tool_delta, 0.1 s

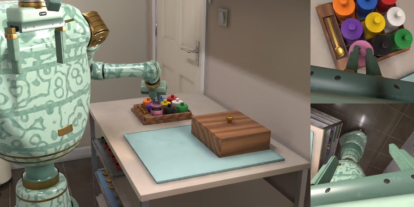R -254 190 855, 0 100 0, -57 0 -82, 110. L 0 573 1747, 12 83 55, 98 -1 -20, 15. Base. Camera 670, 0 32 95, 100 1 0

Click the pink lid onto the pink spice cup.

R500501500 L494499512500500500493
